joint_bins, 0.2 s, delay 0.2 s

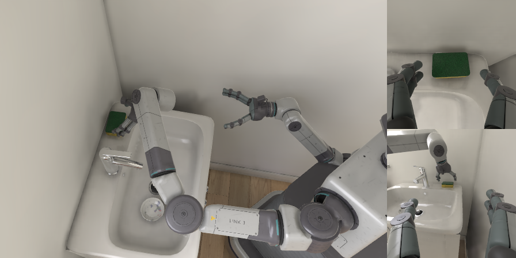R joints 13 -5 -37 124 21 -45 67, 558 122 966, 60 79 -7, 80 -60 5, 126, tips 0 -75 146, 12 74 147, -12 74 147. L joints 87 51 -67 74 -138 79 -26, 768 457 911, 47 44 -77, 68 -74 0, 111, tips 0 65 145, 12 -63 147, -12 -64 147. Torso joints 182. Camera 204 656 1913, 33 -35 -88, -60 -80 9

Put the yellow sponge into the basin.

128 128 128 128 128 128 128 255 128 128 128 128 128 128 128 128 128 126 124 127 118 126 124 128 225 128 128 128 128 128 128 128 128 128 128
